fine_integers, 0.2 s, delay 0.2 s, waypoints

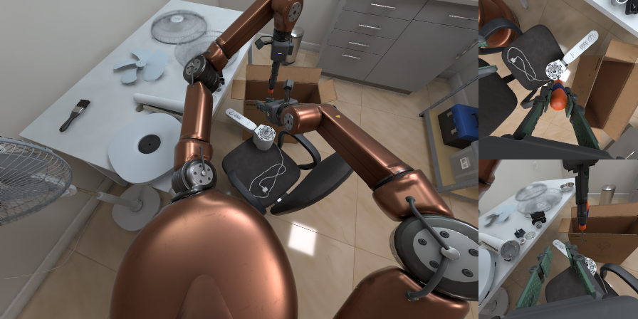R 481 464 977, 11 82 -56, 99 -13 0, 34. L 592 575 964, 1 -1 -100, 53 85 0, 27. Camera 176 57 1479, 18 39 -90, 90 -43 0
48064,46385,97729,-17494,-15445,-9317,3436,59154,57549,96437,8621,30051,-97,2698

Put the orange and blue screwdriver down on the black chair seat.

47945,46342,97805,-17538,-15383,-9290,3437,59242,57593,98872,8676,30065,-29,0
